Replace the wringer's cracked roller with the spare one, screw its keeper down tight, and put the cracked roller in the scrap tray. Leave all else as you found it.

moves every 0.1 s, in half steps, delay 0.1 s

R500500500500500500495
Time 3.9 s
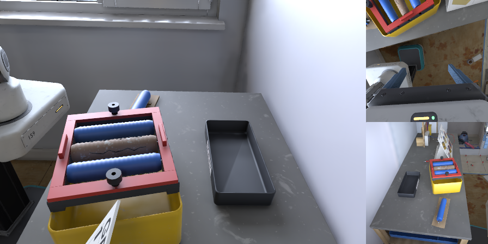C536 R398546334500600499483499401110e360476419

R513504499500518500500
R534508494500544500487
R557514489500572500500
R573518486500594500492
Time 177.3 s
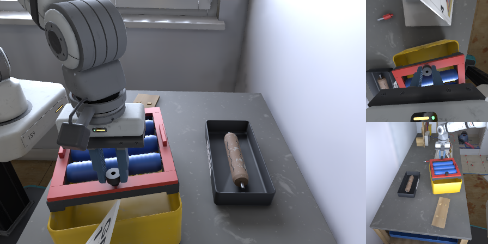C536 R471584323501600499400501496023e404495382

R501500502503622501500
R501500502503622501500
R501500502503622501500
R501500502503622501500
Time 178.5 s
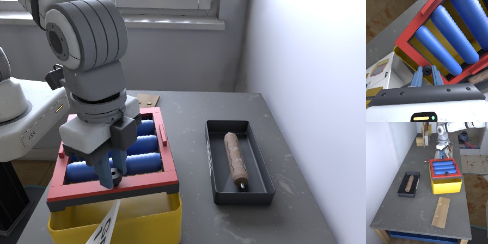C536 R471584323500600499548501588023e404495382

R500500500502500499510
hold
hold
hold
R500500500500492500500
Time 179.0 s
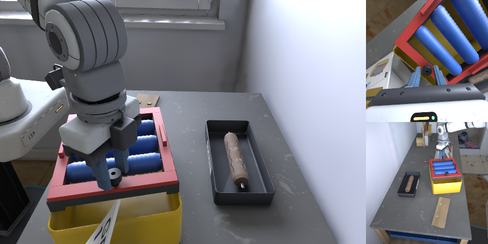C536 R471584323500600500548500588033e404495382

R500500500500450500500
R501500502502406499500
R500500500502382499500
R500500500500378500500
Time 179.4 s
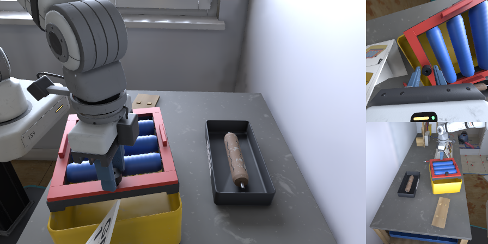C536 R471584323500600500505500600033e404495382

R500498500500378500500
R500498500500378500500
R500500500502376499500
R500500500502376499500
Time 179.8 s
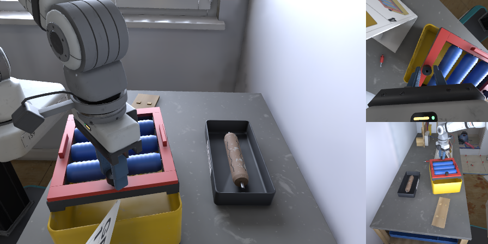C536 R471584323500600500426500567033e404496382

R500500500502378499500
R500500500499378498500
R500500500499378498500
R500498500500378500500
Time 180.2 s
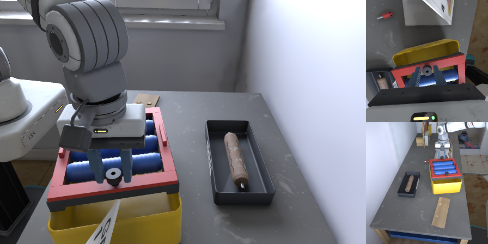C536 R471584323500600500401500484033e404496382

R500500500500378500500
R500500500502378499500
R498500501502378499500
R497500499500378500500
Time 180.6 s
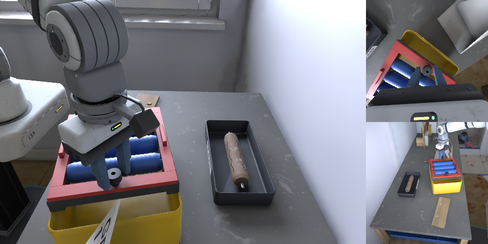C536 R471584323500600500449500414033e404496382

R500500500500376500500
R500498500500376500500
R500500500501378497500
R500500500501378497500
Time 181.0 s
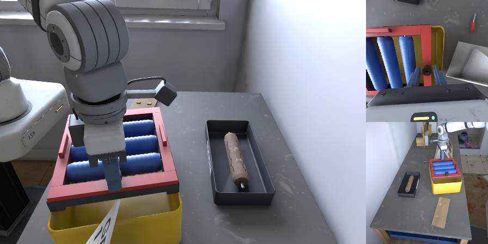C536 R471584323500600500535500406033e404496382

R500498500500378500500
R500498500500378500500
R500500500499378498500
R500500500499386498467
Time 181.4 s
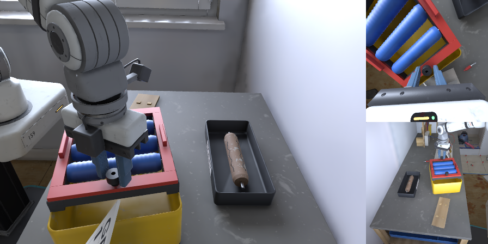C536 R471584323500600500595500468033e404496382

R500500500500426500500
hold
hold
R500500500500508500500
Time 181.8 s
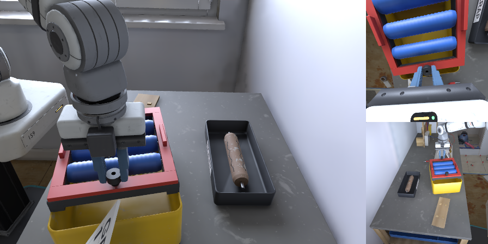C536 R471584323500600500599500511022e404496382

R500500500500550500500
R500500500500594500500
R500500500500618500500
R500500500500622500500
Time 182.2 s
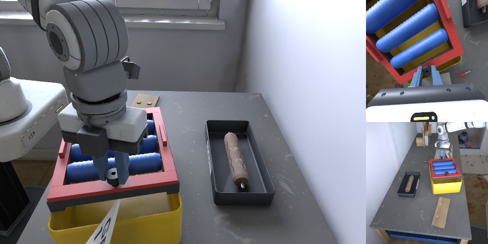C536 R471584323500600500594500467022e404495382

R500500500500624500500
R500500500501624502500
R498500501501624502500
R498500501499624503500
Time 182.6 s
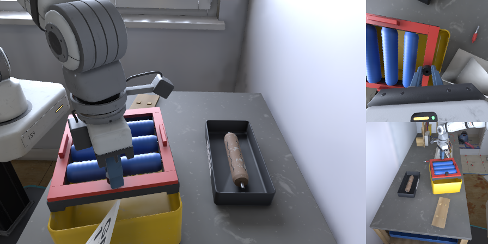C536 R471584323501600500533500406022e404495382

R498500501501624502500
R498500501501624502500
R498500501501622502500
R498500501501622502500
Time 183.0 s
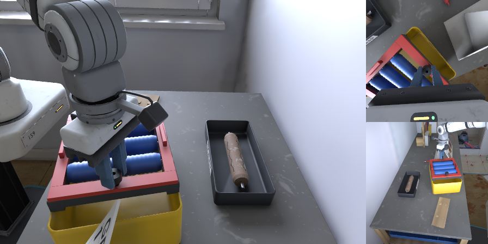C536 R471584323501600500447500415022e404495382

R498500501502624503500
R498500501502624503500
R498500501502624503500
R499500503502624503500
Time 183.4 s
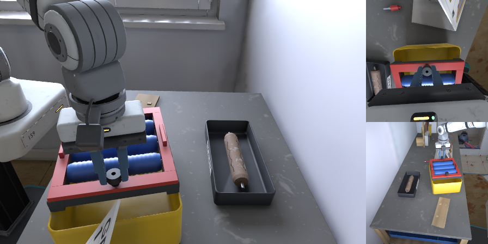C536 R471584323501600499401501488022e404495382

R499500503502624503500
R499500503504620502500
R499500503504604502500
R501500502503586501500
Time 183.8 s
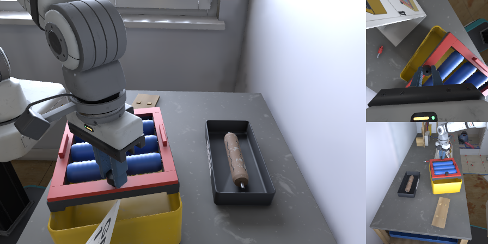C536 R471584323501600499426501567022e404495382

R501500502503564501500
R501500502503546501500
R501500502503528501500
hold
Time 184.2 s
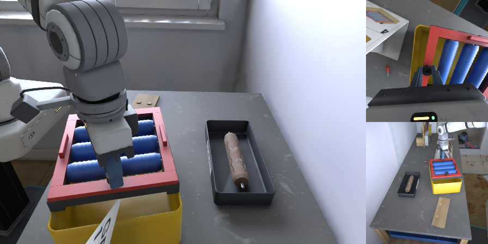C536 R471584323500600499457501590022e404495382

hold
R500500500503506501511
hold
hold
hold
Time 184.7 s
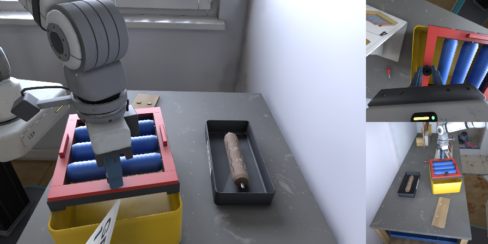C536 R471584323500600499459501591022e404495382

hold
hold
R500496500500500500508
R500476500
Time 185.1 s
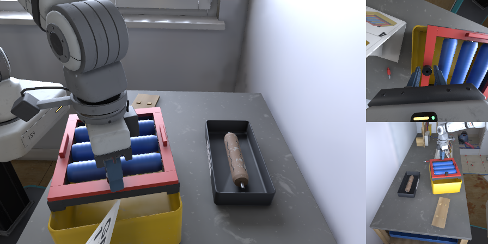C536 R471584323500600500461500592033e404496382

R498452504500500500520
R485424514
R470408527500500500531
R452410540
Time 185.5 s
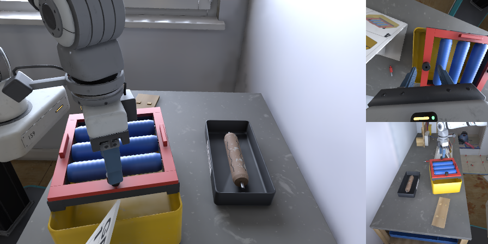C536 R470575324500600500461500592059e402493384

R444424550500500500522
R451444543
R466462529
R485482514
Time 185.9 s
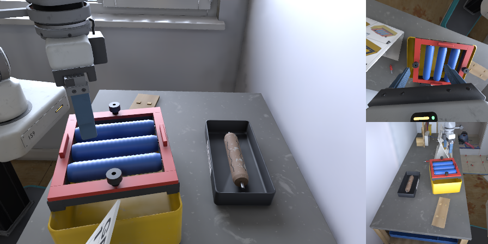C536 R460559333500600499461501592090e390485394

hold
R500500500
hold
hold
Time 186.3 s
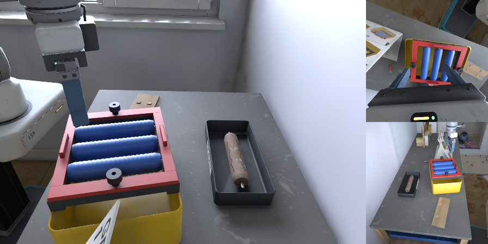C536 R458557335500600500461500592090e388483396

hold
hold
hold
hold
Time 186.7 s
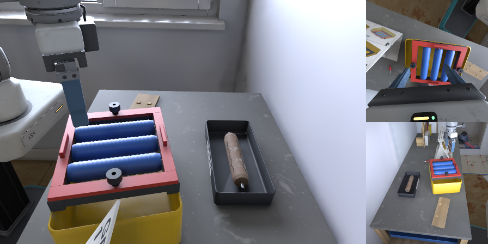C536 R458557335500600500461500592090e388483396

hold
hold
hold
hold
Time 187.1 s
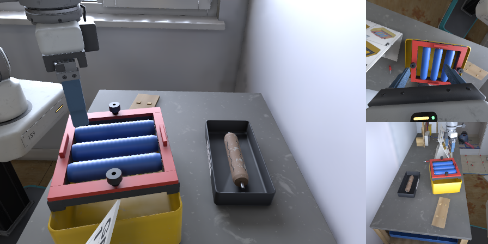C536 R458557335500600500461500592090e388483396

done
